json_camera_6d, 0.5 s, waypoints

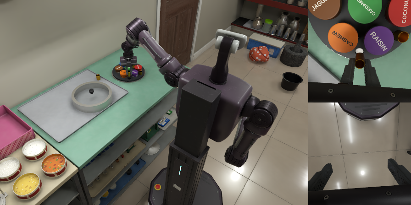R 527 141 1541, -3 74 67, -80 -42 43, 110. L -174 -209 1685, -3 74 67, 99 -6 11, 18. Base. Camera 1851, 3 -74 -67
{"right": {"position": [0.527, 0.141, 1.541], "rotation": [-0.606, 0.517, -0.605, -0.795, -0.423, 0.434], "gripper": 0.110}, "left": {"position": [-0.174, -0.209, 1.685], "rotation": [-0.125, -0.667, 0.734, 0.992, -0.062, 0.113], "gripper": 0.018}, "base": [0.000, 0.000, 0.000]}

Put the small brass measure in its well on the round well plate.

{"right": {"position": [0.527, 0.141, 1.541], "rotation": [-0.606, 0.517, -0.605, -0.795, -0.423, 0.434], "gripper": 0.110}, "left": {"position": [-0.176, -0.187, 1.704], "rotation": [-0.126, -0.668, 0.733, 0.992, -0.062, 0.114], "gripper": 0.011}, "base": [0.000, 0.000, 0.000]}
